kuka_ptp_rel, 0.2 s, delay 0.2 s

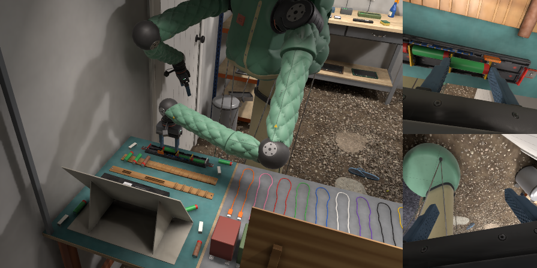R joints 83 -17 146 138 -50 -50 -121, 226 -395 86, -29 0 -96, -18 -98 6, 110. L joints 38 32 -74 111 45 -92 110, 562 34 56, -1 1 -100, 62 -79 -1, 64. Torso joints 917. Base. Camera 1153 1152 1004, -47 -68 -57, -84 53 6

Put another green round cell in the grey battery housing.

L: GRIP(54.0)
